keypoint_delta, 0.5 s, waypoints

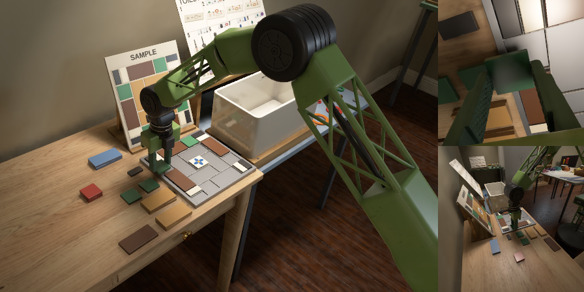R -97 848 976, 0 100 -1, 72 1 70, 45. Base. Camera 890, 6 61 79, 100 -10 0

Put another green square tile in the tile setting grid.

R511506523509500507494500494 B500500500
